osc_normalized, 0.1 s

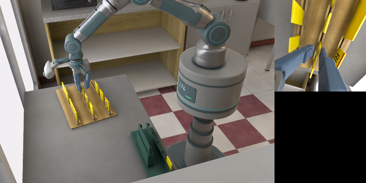R 646 -242 65, 0 0 -100, 100 -7 0, 20. Camera 952 897 862, -39 -71 -58, -87 49 -1

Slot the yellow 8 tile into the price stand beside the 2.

[-0.008, 0.004, -0.016, 0.000, 0.000, 0.000, 0.56]
